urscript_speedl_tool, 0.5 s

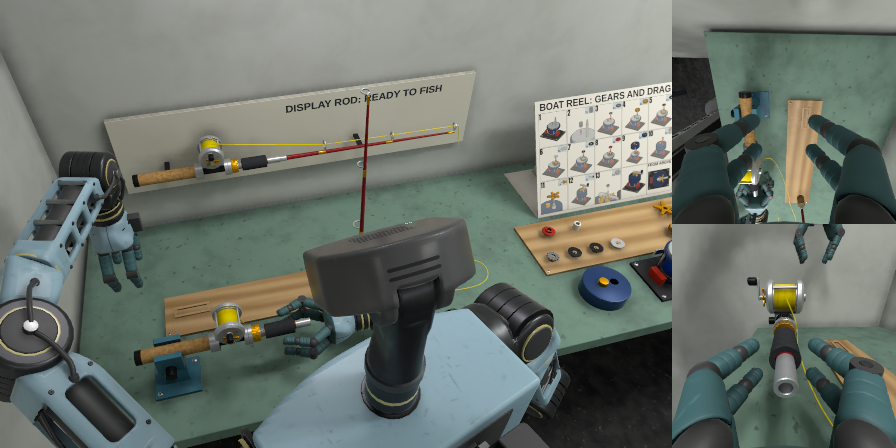R -92 909 627, -97 0 -25, -25 0 97, 50, tips 18 -33 131, 19 33 131, -19 33 131, -19 -32 131. L -372 745 645, -1 100 0, -26 0 96, 50, tips 18 33 131, 19 -33 131, -19 -33 131, -19 33 131. Base. Camera 995, 0 70 72, 100 0 0

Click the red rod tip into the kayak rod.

speedl(in_tool([0.027, -0.007, -0.166, 0.00, -0.15, -0.01]), a=5) # right
rq_move(140) # right
set_thumb([0.000, 0.000, 0.000]) # right
set_index([0.000, 0.000, 0.000]) # right
set_middle([0.000, 0.000, 0.000]) # right
set_ring([0.000, 0.000, 0.000]) # right
speedl(in_tool([0.000, 0.000, 0.000, 0.00, 0.00, 0.00]), a=5) # left
rq_move(142) # left
set_thumb([0.000, 0.000, 0.000]) # left
set_index([0.000, 0.000, 0.000]) # left
set_middle([0.000, 0.000, 0.000]) # left
set_ring([0.000, 0.000, 0.000]) # left
set_base([0.000, 0.000, 0.000])
